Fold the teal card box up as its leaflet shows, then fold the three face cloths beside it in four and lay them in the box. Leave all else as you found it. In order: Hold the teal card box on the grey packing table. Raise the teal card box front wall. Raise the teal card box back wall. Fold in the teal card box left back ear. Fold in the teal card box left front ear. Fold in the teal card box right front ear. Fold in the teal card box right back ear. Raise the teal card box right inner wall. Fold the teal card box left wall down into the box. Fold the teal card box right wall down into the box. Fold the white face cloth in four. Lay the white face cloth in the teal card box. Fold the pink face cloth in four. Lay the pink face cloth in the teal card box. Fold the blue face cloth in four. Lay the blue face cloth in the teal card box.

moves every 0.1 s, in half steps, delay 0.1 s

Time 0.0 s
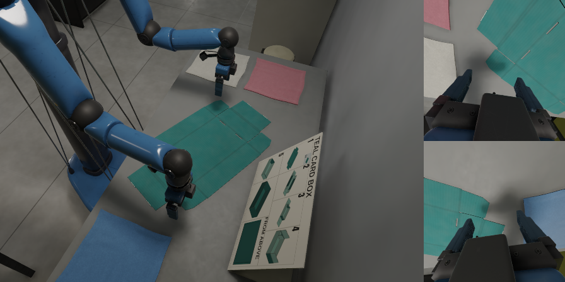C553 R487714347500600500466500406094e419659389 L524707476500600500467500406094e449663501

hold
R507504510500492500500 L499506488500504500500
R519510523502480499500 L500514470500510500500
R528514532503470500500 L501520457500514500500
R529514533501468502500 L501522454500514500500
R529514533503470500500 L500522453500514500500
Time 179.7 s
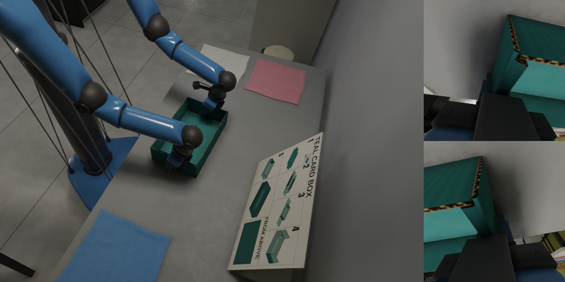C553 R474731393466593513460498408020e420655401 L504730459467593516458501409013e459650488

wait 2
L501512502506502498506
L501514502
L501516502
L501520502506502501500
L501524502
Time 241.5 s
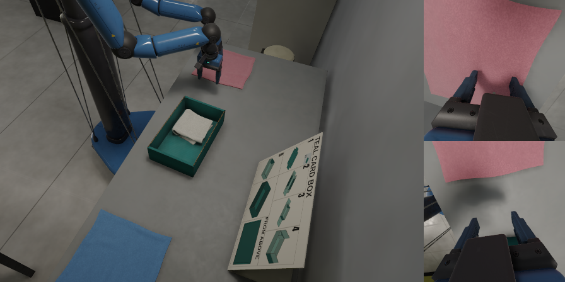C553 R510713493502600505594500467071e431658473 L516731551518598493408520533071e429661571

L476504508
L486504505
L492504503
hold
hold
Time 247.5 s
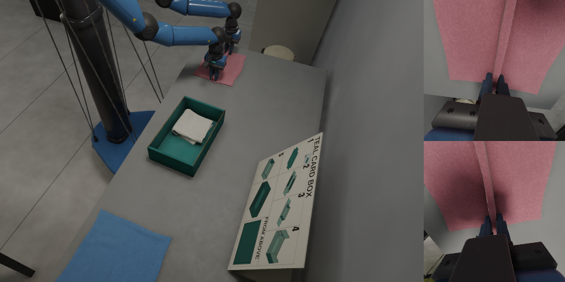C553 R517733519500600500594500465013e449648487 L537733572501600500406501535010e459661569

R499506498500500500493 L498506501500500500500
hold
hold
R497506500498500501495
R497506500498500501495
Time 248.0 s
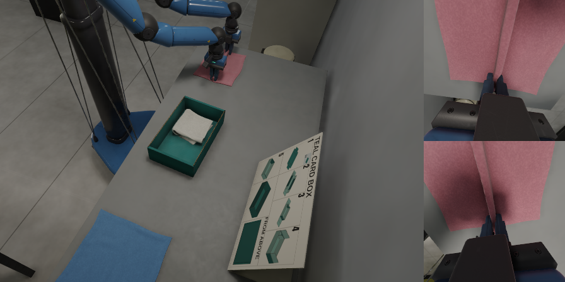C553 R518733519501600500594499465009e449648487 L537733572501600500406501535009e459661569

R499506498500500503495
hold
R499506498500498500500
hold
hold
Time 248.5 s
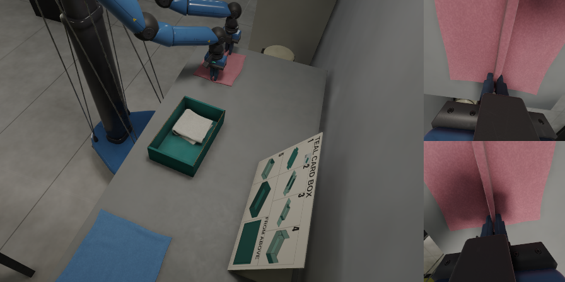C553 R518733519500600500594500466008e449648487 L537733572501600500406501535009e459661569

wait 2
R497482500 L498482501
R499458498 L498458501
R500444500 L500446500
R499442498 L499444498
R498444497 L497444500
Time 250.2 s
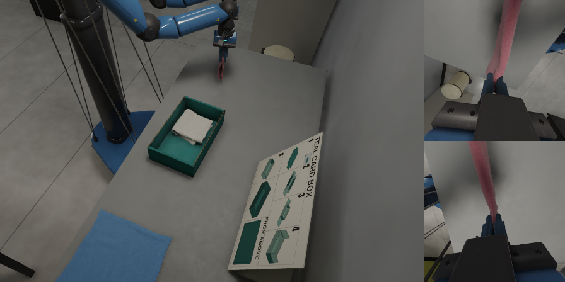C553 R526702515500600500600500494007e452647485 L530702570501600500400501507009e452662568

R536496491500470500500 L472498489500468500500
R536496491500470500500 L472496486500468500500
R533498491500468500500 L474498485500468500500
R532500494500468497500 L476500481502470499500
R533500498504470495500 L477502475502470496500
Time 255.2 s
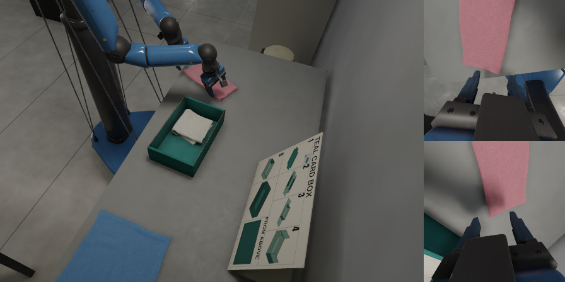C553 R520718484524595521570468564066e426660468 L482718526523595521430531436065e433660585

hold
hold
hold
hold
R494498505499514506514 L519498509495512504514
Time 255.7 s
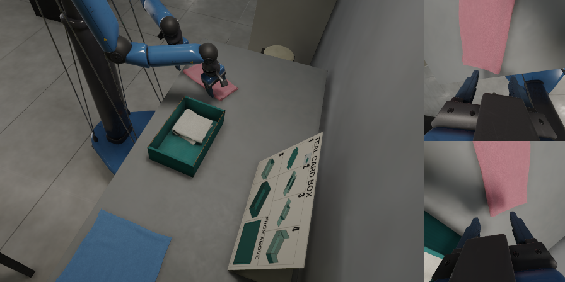C553 R520718484523595521570469565066e427660468 L482718526523595522430532436066e433660585

R486498505497528510500 L537498517492526506500
R484498505497530512500 L544498522490532507500
R482500506497530512500 L543498521492534509500
R485498506497532512500 L543498521492534509500
R485498506497532512500 L544498520490532507500
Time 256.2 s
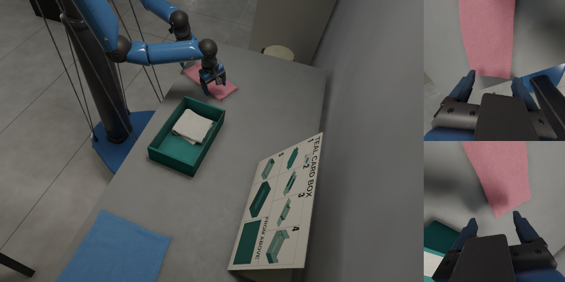C553 R517718485519597514584477548080e426660469 L490718530520597510415523452080e427659585

R485498506498530511500 L543498518490532507500
R484500509498530511500 L542500514493534508500
R485504513501532512500 L539502506495534506500
R486504518504532509500 L537504500496534508500
R485504521504532509500 L535506497496534508500
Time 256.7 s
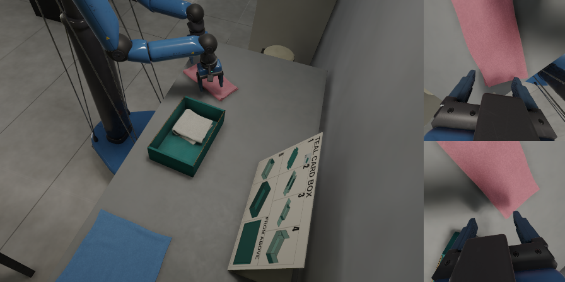C553 R512718488511599509597487520080e427659470 L502718534514599497403513480080e426660577

R485506521504532509500 L535504494496532508500
R487506522504532509500 L535504494496532508500
R485506521504532509500 L537504493496534508500
R487506519504532509500 L535506494496534508500
R488506521506534508500 L533506491496534508500
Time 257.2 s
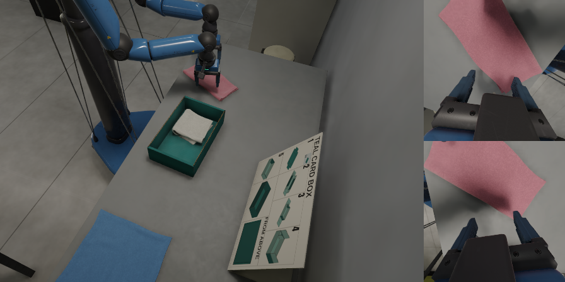C553 R509719493506599510599495489080e427659471 L512720532503599490401504511080e437662570

R492506523507534502500 L527508485501532504500
R495508524509532498500 L523508483503532500500
R497510522510532497500 L520510480503532498500
R499510523511532495500 L518512477505532496500
R499512523511532495500 L515514477505534496500
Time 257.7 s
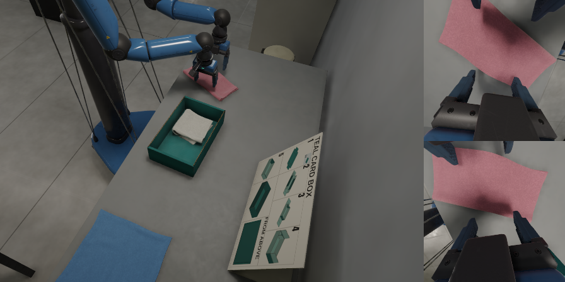C553 R507722500507599515591500458080e425660471 L519722528496600491409501542080e448662565

R499516523509532496500 L513516478503534498500
R501524524505534496500 L508524477502534499500
R498530524502532499500 L503530480500532500500
R498528514500520500500 L499528488500518500500
R499522506 L499522496
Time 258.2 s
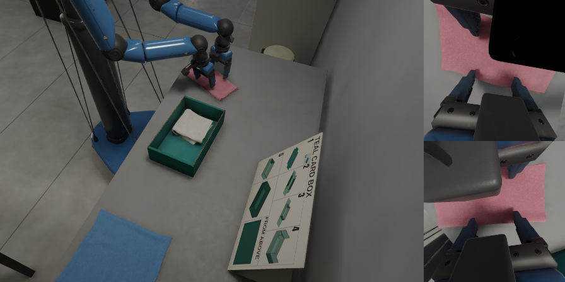C553 R507728506516597518574500432080e422661472 L522728522496600495427500569080e454661562

R500518500 L500516500500500500500
R500512500 L500512500
R500508500 L500508500
R500506500 L498506501
hold
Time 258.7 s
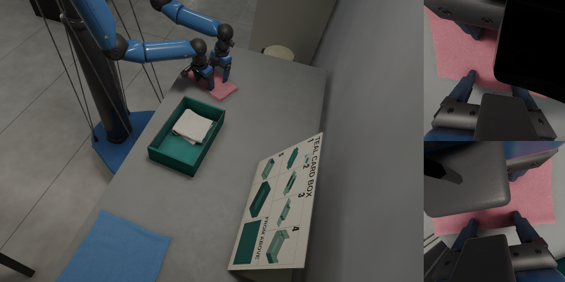C553 R507732507517597517571500430079e422660472 L522732521495600495429500570080e455661561

L500506500
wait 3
R499504498500500500490 L498506501500500500490
R499504498500500500490
R500504500501498502490
hold
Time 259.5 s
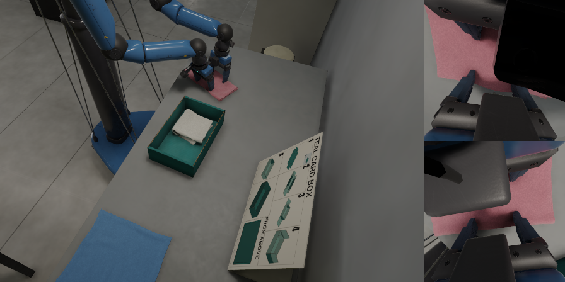C553 R507732507518597517571499430075e422660472 L522733521496600495429500570080e455661561

hold
hold
R499504498500500500490 L500506500500500500490
R499504498500500500490 L500506500500500500490
R499504498498500501503
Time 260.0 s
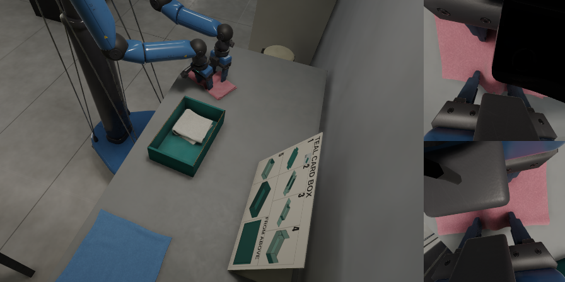C553 R507732507518597517572500430060e422660472 L522733521496600495429501570061e455661561

hold
R500504500501500502492 L498506501498500501490
R500504500501500502490 L498506501498500501490
R499504498500500500490 L498506501500500500504
hold
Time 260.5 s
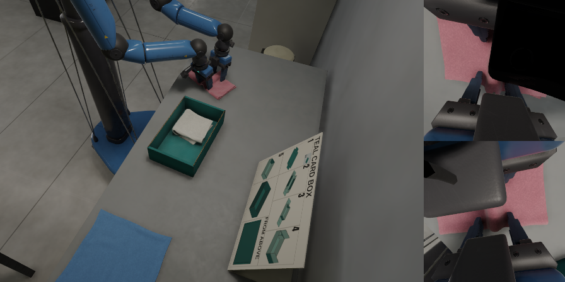C553 R507732507517597517572500430052e422660472 L522733521496600495429501570051e455661561

R498504501498500501503
hold
R499504498501500502490 L498506501500500500490
hold
hold
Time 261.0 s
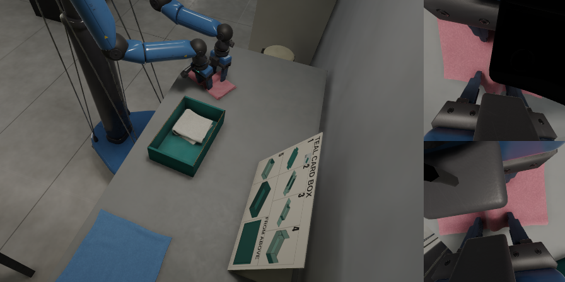C553 R507732507517597517571500430055e422660472 L522733521496600495429501571055e455661561

hold
hold
hold
R500504500500500500490 L500506500501500502490
R498504501500500500490 L498506501501500502490
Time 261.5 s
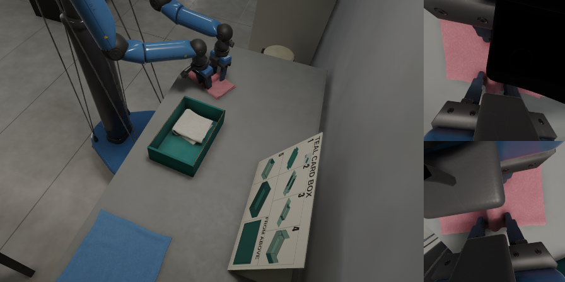C553 R507732507517597517571500430038e422660472 L522733521496600495429501571038e455661561

hold
R499504498500498503503
R499504498500498503490 L498506501498500501490
R500504500500500500490 L498506501498500501490
R500504500500500500490 L498506501500498500490
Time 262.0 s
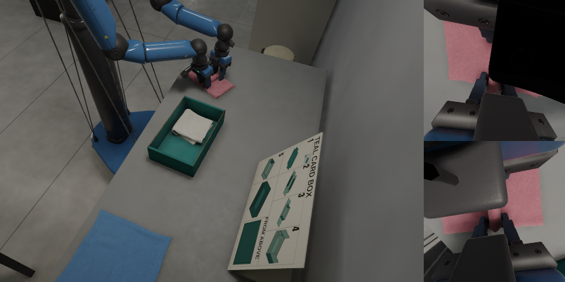C553 R507732507517597517572500430035e423660472 L522733521496600495429501571034e455661561

R497504500500500500494
R497504500500500500504 L498506501500500500504
hold
hold
hold
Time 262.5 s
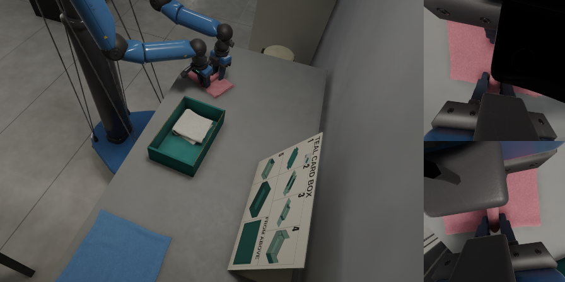C553 R507732507518597517572499430028e422660472 L522733521496600495429501570029e455661561

R499504498500500503490 L498506501501500502490
R499504498500500503490
R499504498500500500490
hold
R499504498500500500490
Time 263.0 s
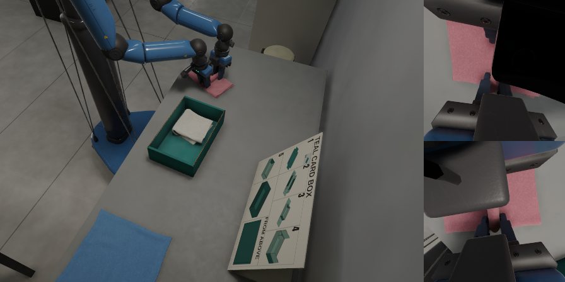C553 R507732507518597517571499430021e422660472 L522733521496600495429501570020e455661561

hold
R500504500500500503490 L498506501498500501490
R498504501500500503490 L498506501498500501490
R497504500500500500492 L500506503500500500494
R499506498500498500494 L500506503501500502494
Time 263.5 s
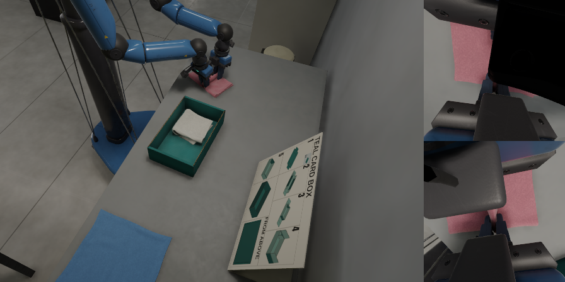C553 R507732507517597517571500430011e422660472 L522732521496600494429501571013e455661561

R499506498500498503494 L498506501501500502494
R499506498500500503495 L501506502500498500495
R499506498500500500495 L501506502500498500495
L500506503500500500495
hold
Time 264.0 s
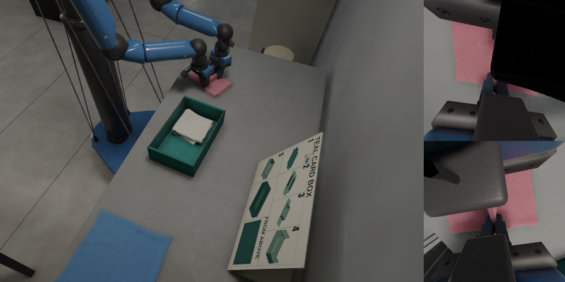C553 R507732507518597518572500430010e422660472 L522732521496600494429501570010e455661561

hold
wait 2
R499474498498500501500 L500474503
R499442498 L500444503
R497428500497500500500 L500428500499500498500
R497426500496500498500 L500424500498500497500
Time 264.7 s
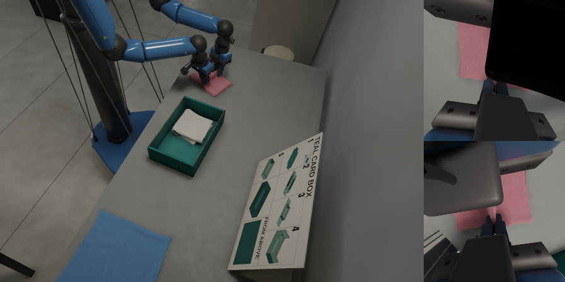C553 R507725507518597517571499430009e421661472 L522727522496600494429501570010e454661562

R499426498495500496500 L500424500496500495500
R500428497494498495500 L502426499495498494500
R502428493491498492500 L502426496491498492500
R503428490489500488500 L504426492489500488500
R503434480489498488500 L504432482489498488500
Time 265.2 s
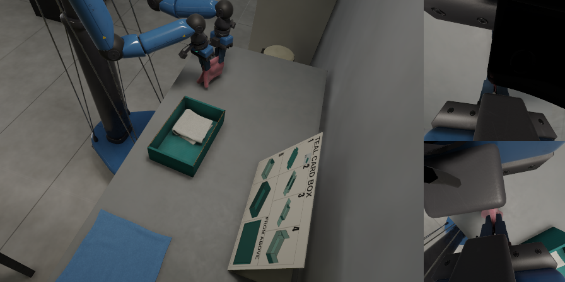C553 R507705506522597512572492431009e420661472 L522706521501599489429508570010e451662563

R504442468490496490500 L501438472490496490500
R503448453490494490500 L501444457490494490500
R503454443491492492500 L501450447493490490500
R505460439491492492500 L501456444493490490500
R505464436491492492500 L502462442491490492500
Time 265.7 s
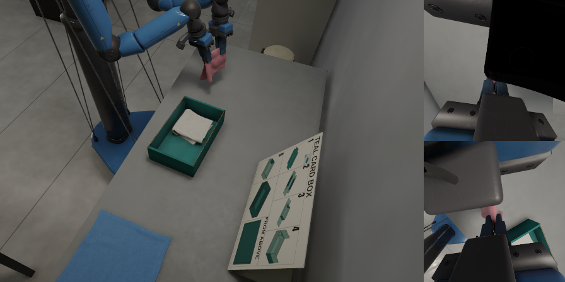C553 R508689496531595505573480435009e418661471 L522690512511598481428521566010e452661562

R503474433494490495500 L498472437494490495500
R499484431496490498500 L494482435498490497500
R498492430498490497500 L493490433499490498500
R498494427498490497500 L492494432499490498500
R498496427497492500500 L492494432499490498500
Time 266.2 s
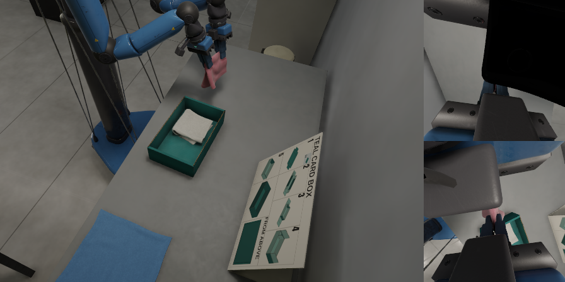C553 R508683478535594505577474442009e415662468 L521684494517596479423526559010e456660555

R497496428497492500500 L492494432497488500500
R498496427499490498500 L493494430497488500500
R497496432499490498500 L494494435499490498500
R498498460 L496496461
R498498487
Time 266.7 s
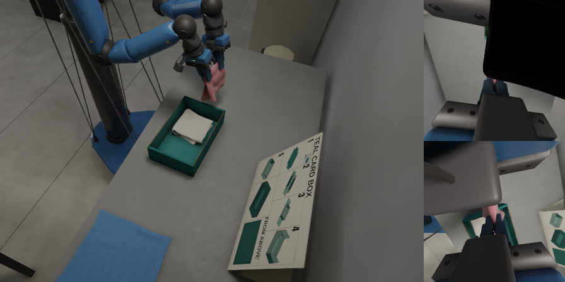C553 R507682458536593507582473449009e415662465 L519683476519596480419527552010e461657545

R500498500
L500498503
L500500503499498498500
L500500500
hold
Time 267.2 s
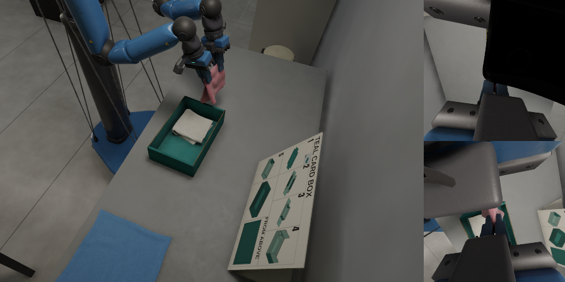C553 R507682456536593507582472450009e415662465 L519683474520596480419528551010e461657544

hold
R499500496 L500498497
R505500476498496497500 L503498478499498498500
R510500456496494495500 L508500457496496495500
R513500446496494495500 L511502447496494495500
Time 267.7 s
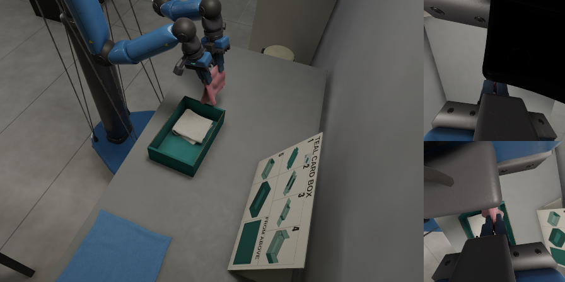C553 R508682454536593507582472451009e416662464 L519683472521596479418529550010e461656542

R515500442495496494500 L511500445497494492500
R513500443495496494500 L510500446497494492500
R511500445495494494500 L508500450495494494500
R513500446495494494500 L508498450495494494500
R513498446495494494500 L509498448495494494500
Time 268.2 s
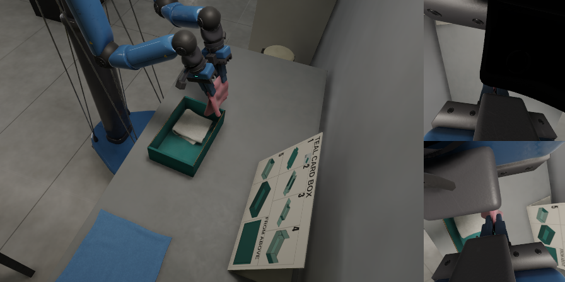C553 R511682439541591506583466455009e419661461 L521683457527594478418534546010e464653534

R513500446495494494500 L511500447495494494500
R514500445495496494500 L511500447495494494500
R513502446495496494500 L511500447498494494500
R514502448497494492500 L513502451497496492500
R521506455495496489500 L518508457495496489500
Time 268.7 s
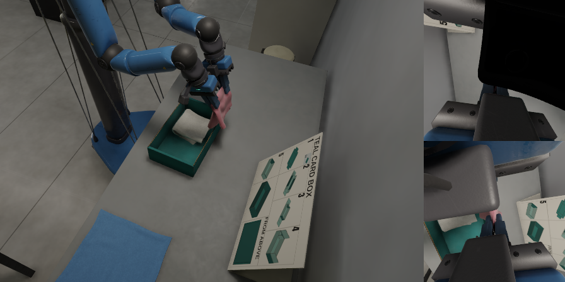C553 R515683424545589505583460460009e423660457 L524683443533592477418540540010e466647524

R530514463492498486500 L527514465492498486500
R533524474491500484500 L532522476491498484500
R530532483493500483500 L531532485491500484500
R517542493493500488500 L520542493493500488500
R504548499497500492500 L506548501497500492500
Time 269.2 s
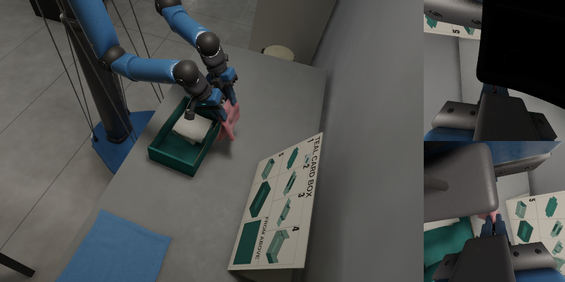C553 R522688414555583501578449464009e424659455 L531689433544586472422551536010e467644520

R489546505 L490548507
R475542511 L477544512
R465534516 L466536518
R457528519498500501500 L458528521
R452520523500500503500 L454522522501498502500
